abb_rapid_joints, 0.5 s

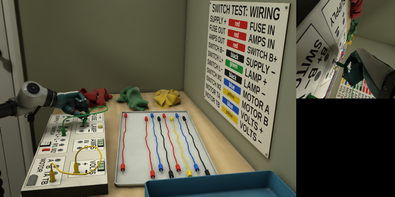R joints -21 22 116 -27 -35 -19, 407 -396 77, 46 -75 -48, 85 53 0, 0, tips 16 38 107, 19 52 108, 7 45 62, -10 43 56, -22 42 51. Torso joints 348. Base. Camera -176 -1330 503, 66 69 -31, 72 -69 0
MoveAbsJ [-21.3,22.2,115.6,-27.2,-35.1,-19.4], vmax, fine, tool0;
g_MoveTo 0.0;
Set_thumb [15.5,38.1,106.8];
Set_index [18.9,52.2,108.4];
Set_middle [6.7,44.9,62.5];
Set_ring [-10.2,42.5,56.2];
Set_little [-22.3,41.5,50.9];
Set_torso [347.6];
Set_base [0.0,0.0,0.0];

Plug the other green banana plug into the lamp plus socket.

MoveAbsJ [-22.2,20.4,119.5,-23.0,-38.6,-23.5], vmax, fine, tool0;
Set_thumb [18.8,50.9,99.3];
Set_index [21.7,40.7,100.7];
Set_middle [6.7,44.9,62.4];
Set_ring [-10.3,42.7,56.1];
Set_little [-21.8,41.6,51.2];
Set_base [0.1,-0.1,0.0];
